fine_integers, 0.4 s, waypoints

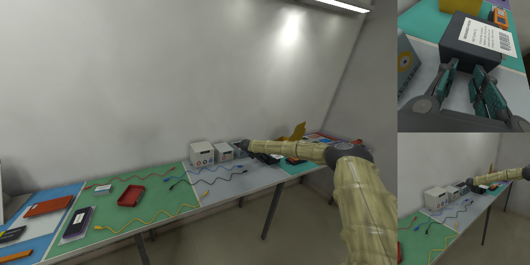R 888 -667 44, 15 -75 -65, -98 -19 -1, 33. Camera 140 -18 639, 90 -18 -40, -20 -98 0
88769,-66660,4421,18915,-15615,8867,3269

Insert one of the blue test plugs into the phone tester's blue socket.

87926,-56463,8806,18286,-15266,9414,3254
